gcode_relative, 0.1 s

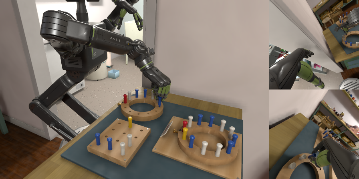R 521 -313 72, 2 -1 -100, 96 -26 2, 1, tips 15 35 124, 16 57 125, 6 45 63, -10 43 56, -22 42 51. L 295 -4 309, 0 0 -100, -100 0 0, 96, tips 15 12 123, 21 -106 124, 4 -106 125, -13 -107 122, -28 -104 102. Camera 599 -1012 441, -24 87 -43, 96 26 0

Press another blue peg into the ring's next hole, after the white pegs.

T1 G91 G1 X0.0 Y0.0 Z0.0 A0.0 B0.0 C0.0 S0.0
